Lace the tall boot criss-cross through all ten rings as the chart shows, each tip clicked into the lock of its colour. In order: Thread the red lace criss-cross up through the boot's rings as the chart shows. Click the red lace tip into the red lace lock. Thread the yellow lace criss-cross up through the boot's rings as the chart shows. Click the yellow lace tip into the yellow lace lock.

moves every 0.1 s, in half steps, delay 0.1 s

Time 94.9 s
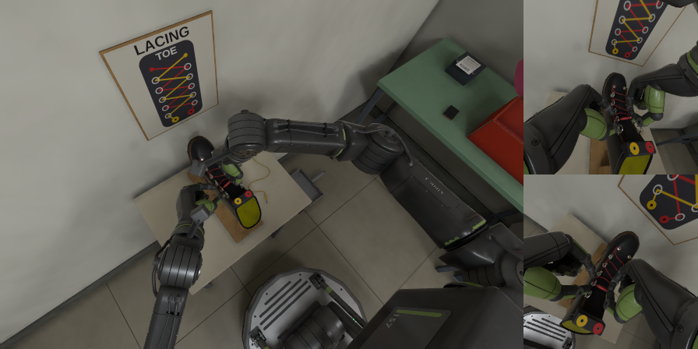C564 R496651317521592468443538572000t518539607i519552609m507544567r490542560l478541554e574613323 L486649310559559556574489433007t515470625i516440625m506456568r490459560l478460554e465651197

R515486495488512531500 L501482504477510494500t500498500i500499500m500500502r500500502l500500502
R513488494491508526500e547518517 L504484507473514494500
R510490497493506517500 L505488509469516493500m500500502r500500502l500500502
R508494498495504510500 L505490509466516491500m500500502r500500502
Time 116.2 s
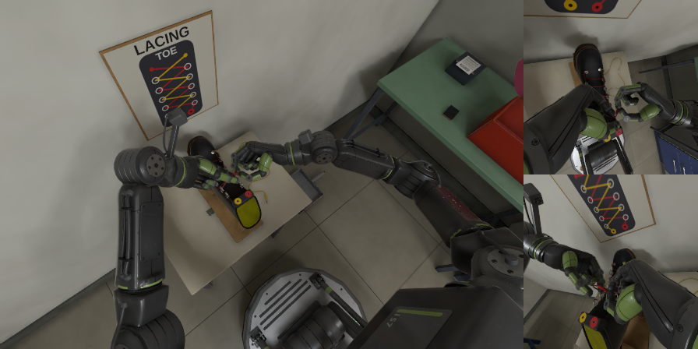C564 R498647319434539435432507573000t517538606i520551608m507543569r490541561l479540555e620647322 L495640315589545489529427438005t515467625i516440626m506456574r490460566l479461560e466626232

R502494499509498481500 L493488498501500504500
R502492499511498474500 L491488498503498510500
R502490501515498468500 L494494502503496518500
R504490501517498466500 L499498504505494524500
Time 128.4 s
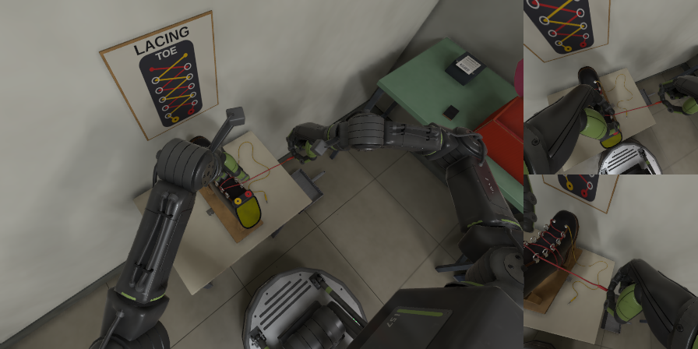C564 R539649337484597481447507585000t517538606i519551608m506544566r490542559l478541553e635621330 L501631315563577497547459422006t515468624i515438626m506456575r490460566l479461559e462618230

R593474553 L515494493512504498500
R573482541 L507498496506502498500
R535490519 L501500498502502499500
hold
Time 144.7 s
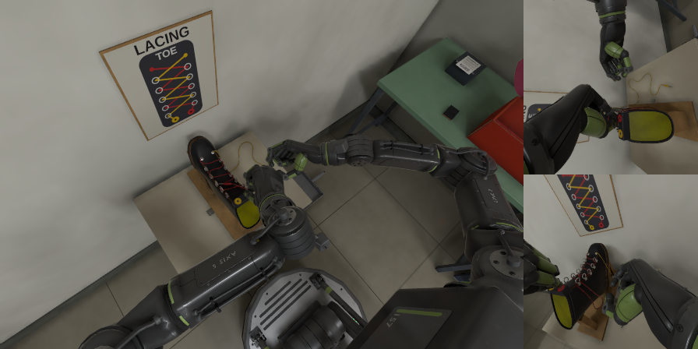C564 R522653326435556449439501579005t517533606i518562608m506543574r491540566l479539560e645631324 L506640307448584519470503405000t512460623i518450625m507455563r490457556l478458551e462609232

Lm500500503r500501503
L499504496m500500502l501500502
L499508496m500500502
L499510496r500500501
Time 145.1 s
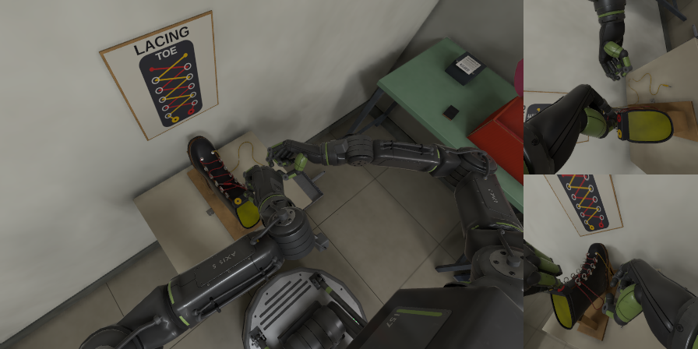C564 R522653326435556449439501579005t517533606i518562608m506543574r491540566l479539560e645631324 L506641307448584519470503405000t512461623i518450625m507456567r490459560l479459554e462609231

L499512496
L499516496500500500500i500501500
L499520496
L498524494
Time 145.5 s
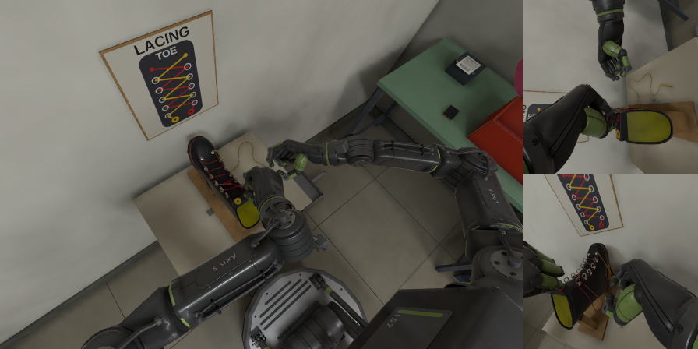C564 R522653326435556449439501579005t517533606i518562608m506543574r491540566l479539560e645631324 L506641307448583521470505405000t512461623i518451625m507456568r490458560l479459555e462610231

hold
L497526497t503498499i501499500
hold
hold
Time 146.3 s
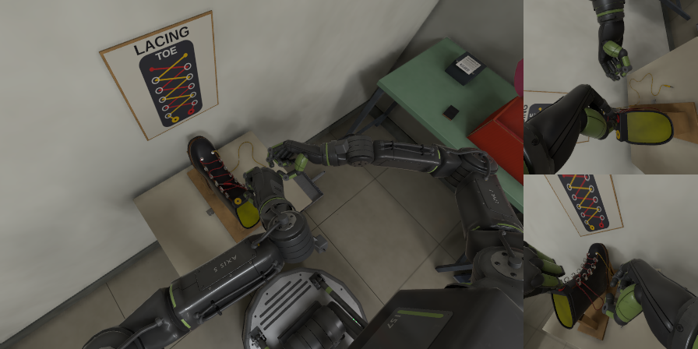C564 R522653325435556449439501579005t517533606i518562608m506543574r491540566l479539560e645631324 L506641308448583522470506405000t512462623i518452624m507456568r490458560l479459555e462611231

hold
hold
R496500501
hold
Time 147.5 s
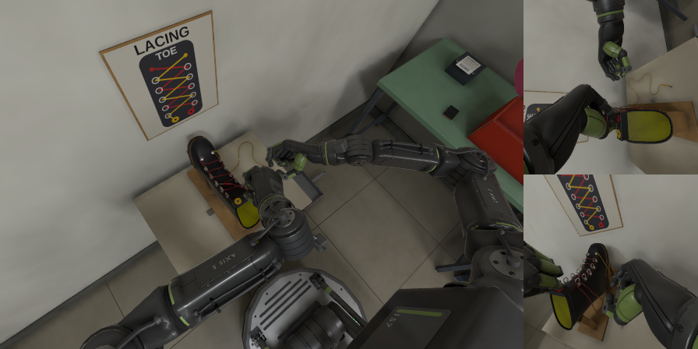C564 R522654326435556449439501579005t517533606i518562608m506543574r491540566l479539560e644631324 L506641307448583520470504405000t513462623i518450625m507456568r490458560l479459555e462610231

Lt502498500i500501500
Lt501500501i499498501m499501507r500501506l500502505
hold
Lt501499500r500501505l500501504
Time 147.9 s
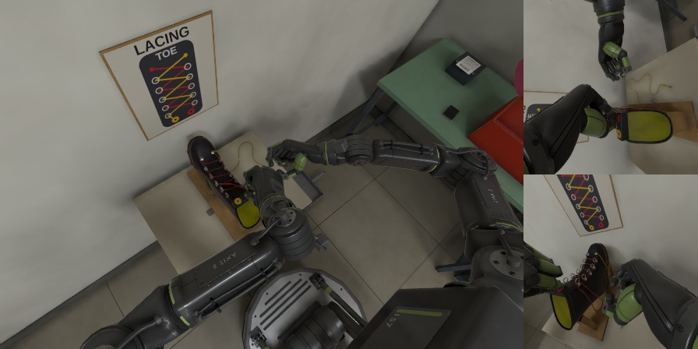C564 R522653326435556449439501579005t517533606i518562608m506543574r491540566l479539560e644631324 L506641307448583519470504405000t513461624i518448626m506457571r490459563l479461557e462610231

Lt501497500
Li500501500
hold
Lt502497499i500507498m500500499
Lt503487496i502516494m500500497r500500498l501500498
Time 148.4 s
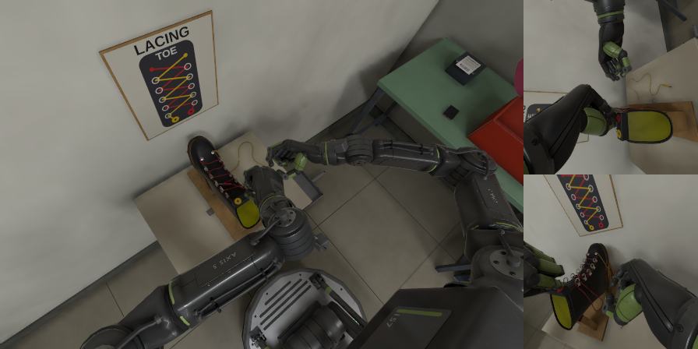C564 R522654326435556449439501579005t517533606i518562608m506543574r491540566l479539560e644631324 L506641307448583519470504405000t514460624i517447626m506457575r490460566l478461559e462610231

Ri500499500 L499496498t503489496i502513495r500500497
Rt500503499i500497499m500500499r499501499l500500499 L499492496t501496499i501504499m501500497r500500497l501499497
Rt501500500i500499500m500501500r499500500l500499500 L499486496t501498499i500499500m501500497r500500497
Rt501503499i501497499m500500499r500500499l500500499 L496482495499500498500r500499498
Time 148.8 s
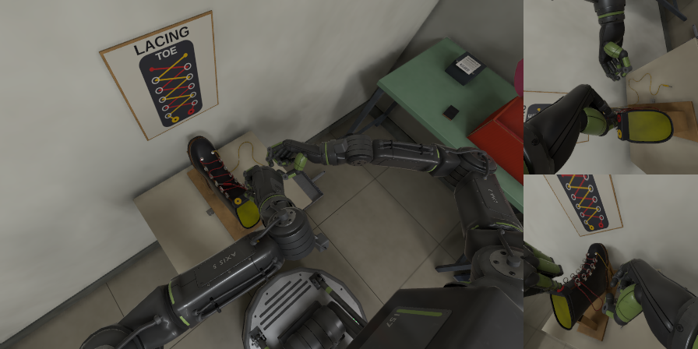C564 R522654326435556449439501579004t517533606i518561608m506543574r490540566l479539560e644631324 L506640307448583519470504405000t514461624i518452625m506457572r490460563l479461557e462610231

Rt500499500i500500501m500500501r500500501l500500501 L497486497m500499500r500499500
L497492497t501496499i500501500m500500501r500500501l500500501
Ri499501500
Rt500500501
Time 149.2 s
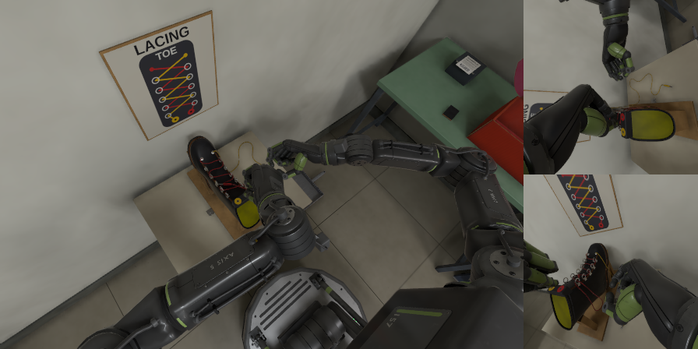C564 R522654326435556449439501579003t518534606i518560608m506543574r490540566l479539560e644631324 L506638307449584519470504405000t514462624i518451625m507456570r490459562l479460556e461608231

Lt501495498i501502499
Rl500500499 L499494496t501497499i500500499
L497490497499500498500t501503500i500494501m500500502r500500502l500501501
L494486495500498494500t500509500i498489500m499500503l500500502
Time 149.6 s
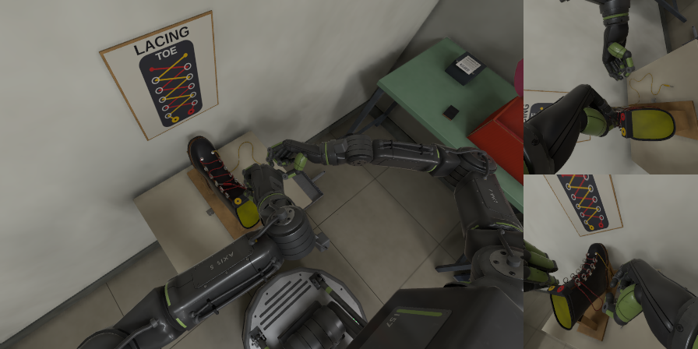C564 R522654326435556449439501579003t518534607i518561608m506543574r490540566l478539560e644631324 L506638307449584519470504405000t514460624i518449625m507457571r490459563l479460557e461608231

L489484493498494488500i499490500m499500503r500500502l500500502
L484486490496492478500t500506500i499493500m500500502r500500502l500500502
R497496497501500498500 L480488489496490472500i499497500
R488492495502502491500 L478492490495488468500
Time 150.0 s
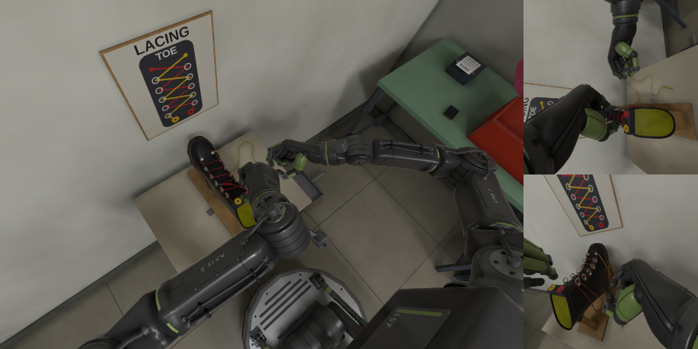C564 R522654326435556449439501579003t518534607i518561608m506543574r490540566l478539559e644631324 L504635306457589516474504404006t514468624i516438625m506457574r490460565l478460559e460608228

R479486492504504484500 L478494490494486466500
R468480491506506477500 L476496490493486464500
R459476489506506471500 L476496489495486464500
R454474487506508465500 L478496488495486464500
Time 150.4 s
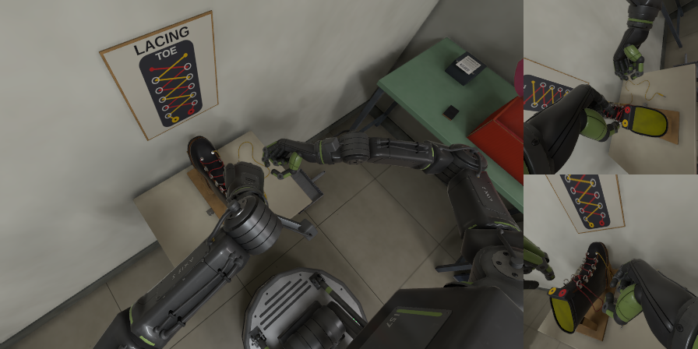C564 R518652325440564452441505581003t518534607i518561608m506543574r490540566l478539559e637631327 L500634304479597509485505401007t514469624i516438625m507457574r490460566l478461560e457611222

R452472485507508462500 L478496488494486466500t501499500
R452478487507508462500 L476496489494486466500
R456484486508506464500 L478496490495486464500
R459494483510506464500 L478500488496486466500
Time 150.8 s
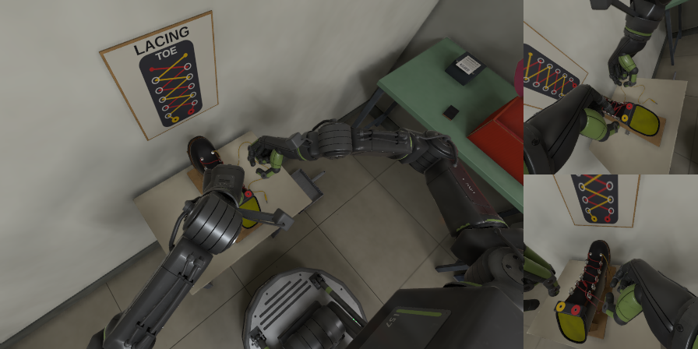C564 R508647323457580458449516584003t518534607i518561608m506543574r490540566l478539559e616626332 L496634301504600504496504400006t515468624i516438625m507457574r490460566l478461560e454615216

R461500482509504462500 L478502488498486467500
R462506484509504462500 L478506488502486466500
R462508484510504464500 L478510488504484465500
R464510484509504466500 L478514488506484465500
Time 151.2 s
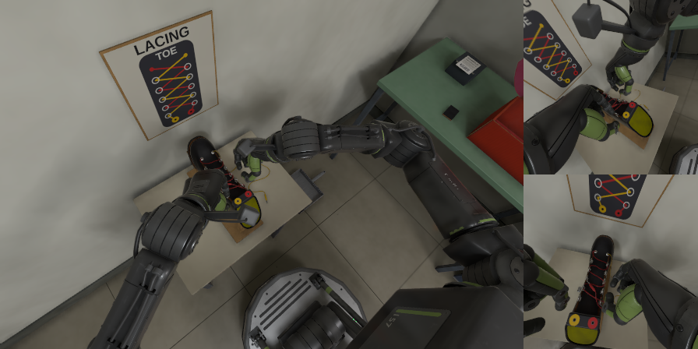C564 R500648320480592465457524587003t518534607i518561608m506543574r490540566l478539559e594619331 L492635299530595504508502400006t515468624i516438625m507457574r490460566l478461560e453620208

R468510485507504469500 L479516487507484467500e497526449
R476506489508504477500 L479516487507484467500
R486504494506502484500 L479516487509484466500
R493500498 L480516489509482466500
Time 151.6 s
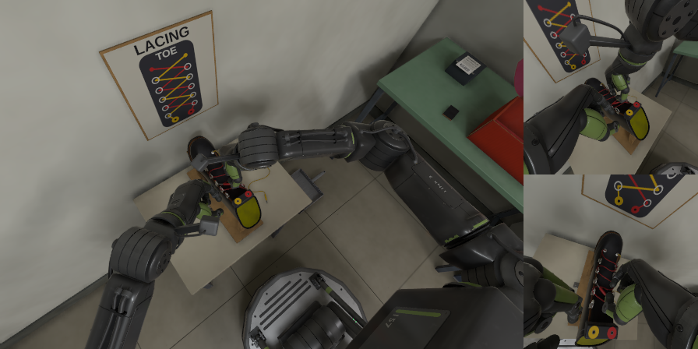C564 R494651317501596471466528590003t518534607i518561608m506543574r490540566l478539559e576613325 L488638297552584513520503402006t515468624i516438625m507457574r490460566l478461560e452626197

R499500498501500498500 L482516489507482469500
L484516488508484470500
R502498499500500500500 L484514490506486473500
L487512491506490477500
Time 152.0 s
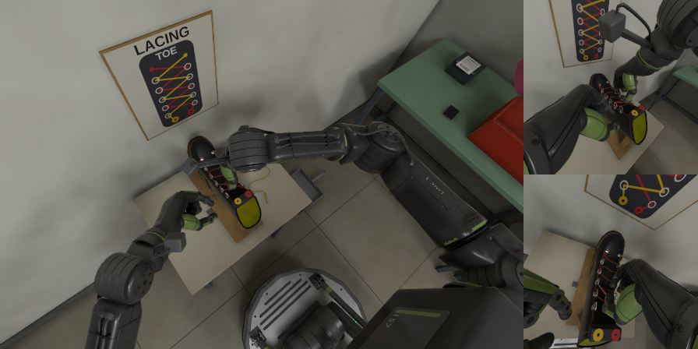C564 R493651317504596472467528590003t518534607i518561608m506543574r490540566l478539559e574612324 L484641295568568526533503406006t515468624i516438625m507457574r490460566l478461560e454632187

L492506494504492484500
L497502497502496491500
hold
hold
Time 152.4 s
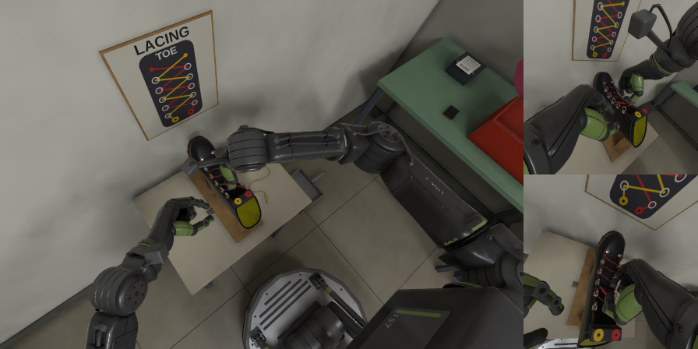C564 R493651317504596472467528590003t518534607i518561608m506543574r490540566l478539559e574612324 L481643294575558532539501408006t515468624i516438625m507457574r490460566l478461560e455635182

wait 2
R504498501 L504498501
R505498503e505496503 L507498502
Re505494503
hold
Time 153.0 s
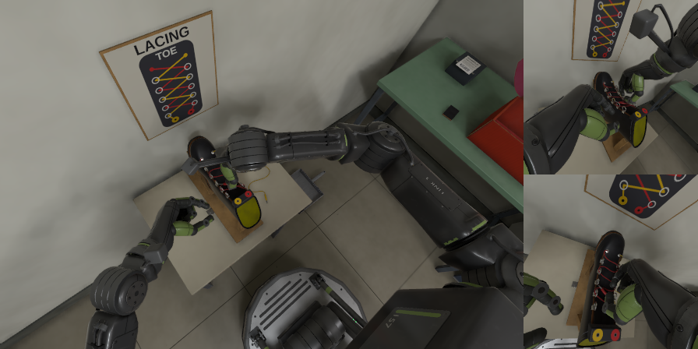C564 R493651317504596472467528590003t518534607i518561608m506543574r490540566l478539559e574612324 L482643294575558532539500408006t515468624i516438625m507457574r490460566l478461560e455635182

hold
R503502497498500499500
R505508496
R505516494497500497500
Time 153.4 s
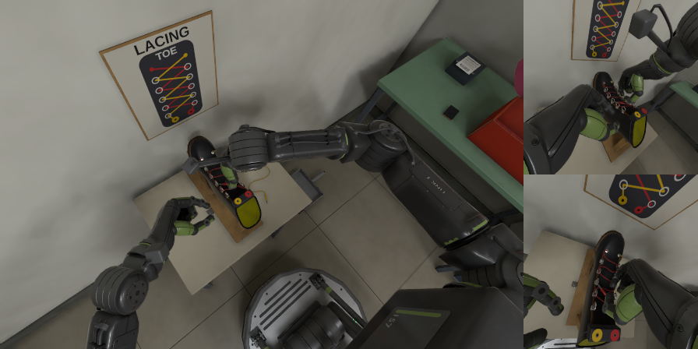C564 R493651317505596471467528590003t518534607i518561608m506543574r490540566l478539559e574611324 L482643294575558532539500408006t515468624i516438625m507457574r490460566l478461560e455635182

R505520494497500497500
R505518494497498497500
R505512496
R505506496
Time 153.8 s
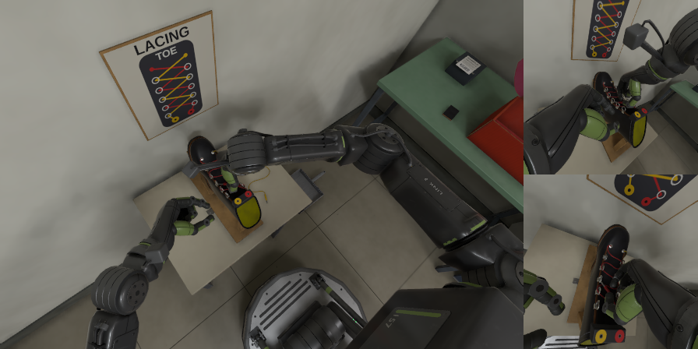C564 R494655316507595469468531589003t518534607i518561608m506543574r490540566l478539559e574613324 L482643294575558532539500408006t515468624i516438625m507457574r490460566l478461560e455635182

R506504498
hold
hold
Rt500504500i501495501
hold
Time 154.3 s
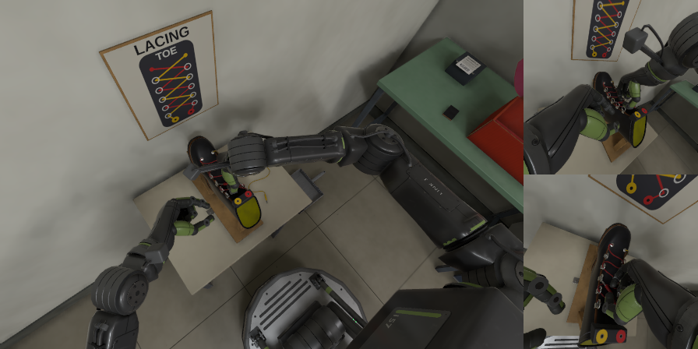C564 R494656316507595470467531589003t518534607i518561608m506543574r490540566l478539559e574614324 L482643294575558532539500408006t515468624i516438625m507457574r490460566l478461560e455635182

hold
Rt500502500i500495500
Ri500495500
Rt500502500i501495500
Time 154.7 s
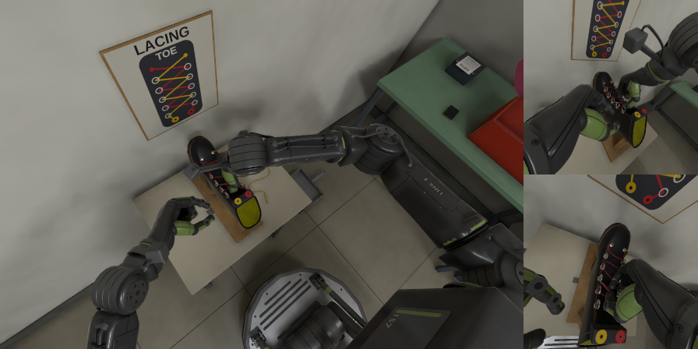C564 R494656316507595470467531589000t518538607i519555608m506543574r490540566l478539559e574614324 L482643294575558532539500408006t515468624i516438625m507457574r490460566l478461560e455635182

Rt500500499i500498499
Rt500503497i501495497m500500498r500500497l501500498
Rt500504497m500500497
Rm500500497r500500497l501501497
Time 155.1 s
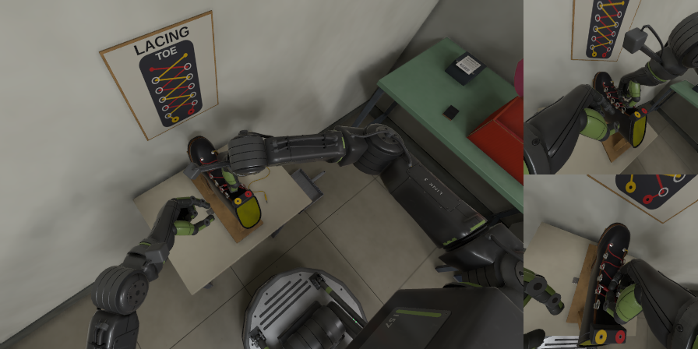C564 R494656316507595470467531589000t518537606i519553608m507543573r490540565l479539558e574614324 L482643294575558532539500408006t515468624i516438625m507457574r490460566l478461560e455635182

Rm500500497r500500497
Rm500500497r500500497l500500498
Rm500500497r500500497l500500498
hold
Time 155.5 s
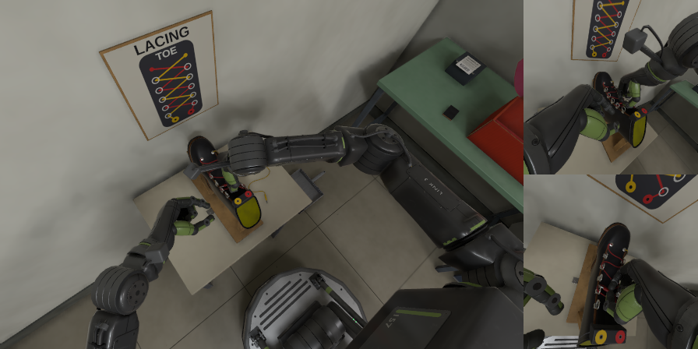C564 R494656316507595470467531589000t518537606i519553608m507544570r490540562l479540556e574614324 L482643294575558532539500408006t515468624i516438625m507457574r490460566l478461560e455635182

Rm500500497r500501497l500501498
hold
hold
Rm500500497r500501499l500501499
hold
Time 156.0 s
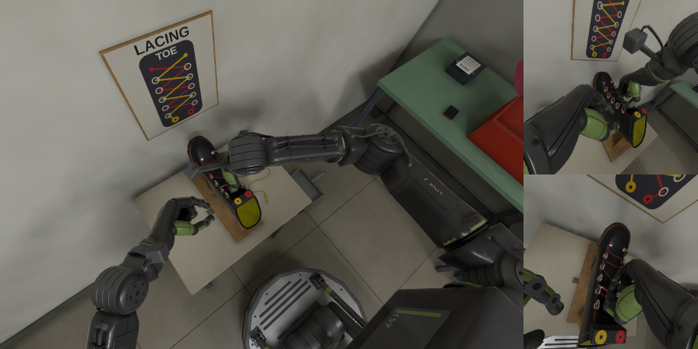C564 R494656316507595470467531589000t518537606i519553608m507544567r490541558l478541553e574614324 L482643294575558532539500408006t515468624i516438625m507457574r490460566l478461560e455635182

hold
hold
hold
hold
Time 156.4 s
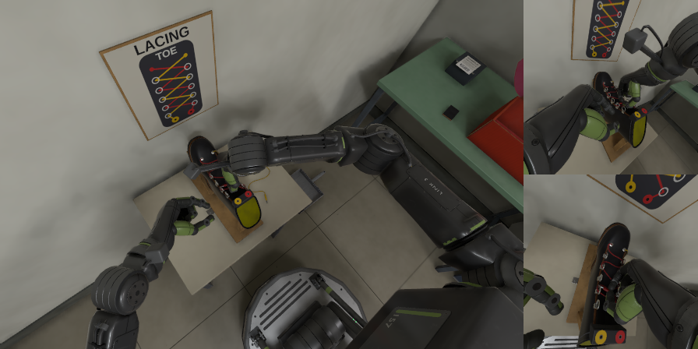C564 R494656316507595470467531589000t518537606i519553608m507544565r490541558l478542553e574614324 L482643294575558532539500408006t515468624i516438625m507457574r490460566l478461560e455635182

hold
hold
R501500498
R502498499
R505494503
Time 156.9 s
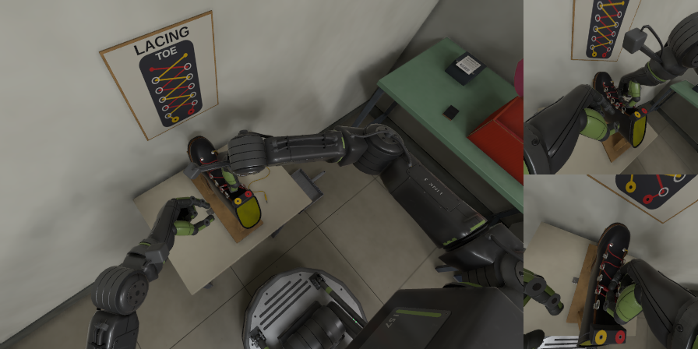C564 R494656316507595470467531589000t518537606i519553608m507544565r490541558l478542552e574614324 L482643294575558532539500408006t515468624i516438625m507457574r490460566l478461560e455635182

R506488507
R507480508
R509474508
R510472505
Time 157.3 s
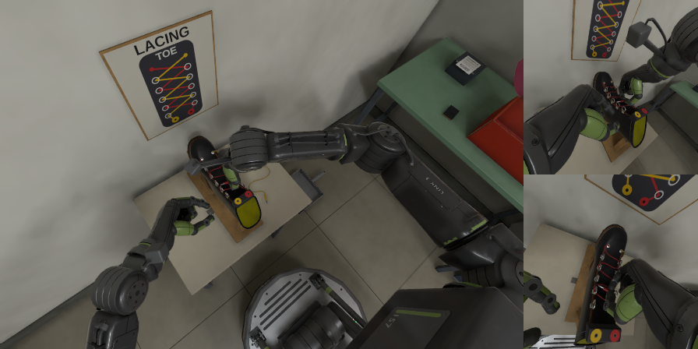C564 R495653317508595469467531589000t518537606i519553608m507544564r490541558l478542552e575613324 L482643294575558532539500408006t515468624i516438625m507457574r490460566l478461560e455635182

R510472505
R507480504
R504488501
R504494499
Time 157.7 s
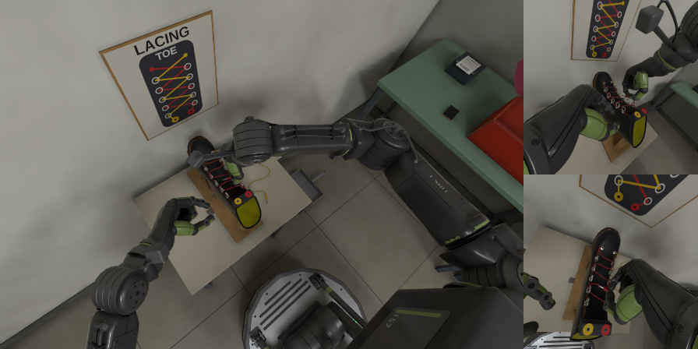C564 R496649318507595469467531589000t518537606i519553608m507544564r490541558l478542552e576611325 L482643294575558532539500408006t515468624i516438625m507457574r490460566l478461560e455635182

hold
hold
hold
hold
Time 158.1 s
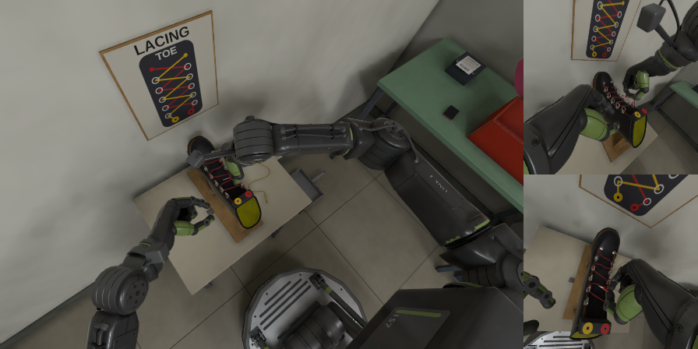C564 R496649318507595469467531589000t518537606i519553608m507544564r490541558l478542552e576610325 L482643294575558532539500408006t515468624i516438625m507457574r490460566l478461560e455635182

R502496499502498499500 L501498504499502498500
R502494499504492499500 L498500509498504494500
R503490497509484495500 L494504516495506491500
R505488496512478492500 L490506522492508488500
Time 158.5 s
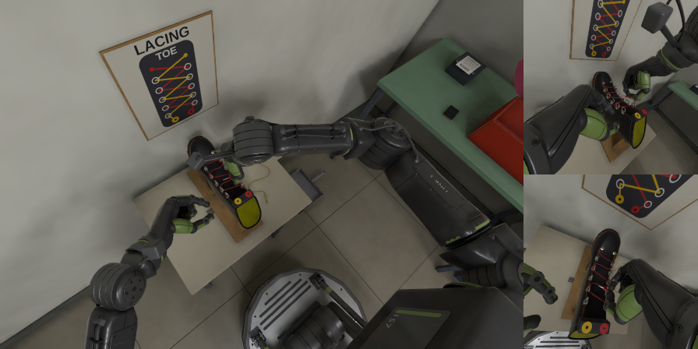C564 R496648318510595472464530588000t518537606i519553608m507544564r490541558l478542552e576610325 L481643295577556530537498407006t515468624i516438625m507457574r490460566l478461560e455636184

R505486494514474492500 L488506529491512484500
R503486495516470491500 L485506534490514482500
R505486496517468488500 L488508531493512483500
R505484494517468488500e493476498 L491506526494510487500
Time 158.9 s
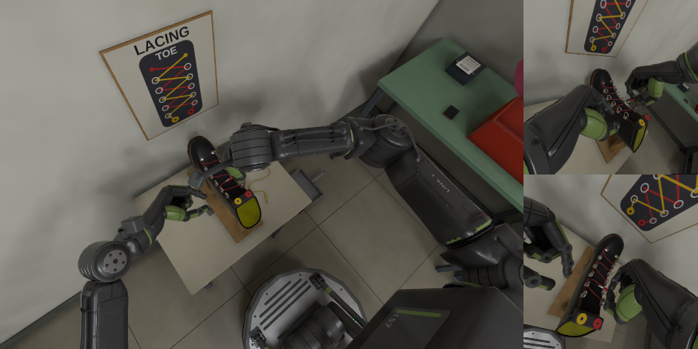C564 R497646318521597486448523582000t518537606i519553608m507544564r490541558l478542552e574607324 L478645302586548519528488405006t515468624i516438625m507457574r490460566l478461560e456638195

R507484494517468488500e495476497 L493504517495508491500
R507484494516468489500e495478497 L497500511496504495500
R507486494516468489500
R504484493518468490500 L501498502
